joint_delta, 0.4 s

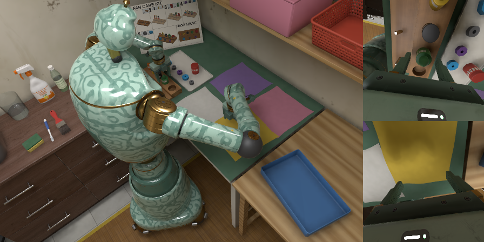R joints 66 54 -84 115 -143 98 -148, 390 -242 122, 0 0 -100, 0 -100 0, 110. L joints 59 66 -88 119 -143 84 -56, 344 299 78, 1 0 -100, 100 1 1, 63. Torso joints 380. Base. Camera -168 -846 1237, 27 56 -79, 80 -59 -14

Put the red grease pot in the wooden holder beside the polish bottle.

R500500500499500500499500 L578493527504546592441503 B500500500
